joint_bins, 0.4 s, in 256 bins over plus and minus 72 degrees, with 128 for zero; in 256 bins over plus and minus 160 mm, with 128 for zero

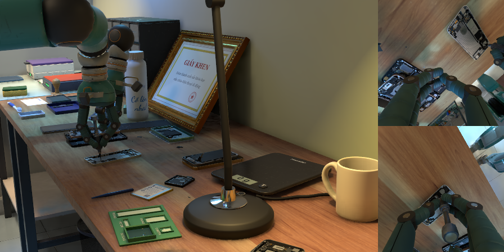R joints 113 52 -87 100 93 -77 -73, 507 -87 57, 1 0 -100, -82 57 -1, 3, tips 0 -9 145, 12 9 146, -12 13 145. L joints 107 35 -73 59 -77 93 -91, 563 49 58, -28 -12 -95, -70 -65 29, 0, tips 0 6 145, 12 -4 146, -12 -3 146. Torso joints 383. Base. Camera 172 -1256 391, 43 87 -25, 90 -45 -2

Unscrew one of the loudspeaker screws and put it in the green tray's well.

128 127 130 126 128 127 50 0 128 128 128 128 128 127 128 128 128 128 128 128 128 128 128 128 0 128 128 128 128 128 128 128 128 128 127 128 128 128
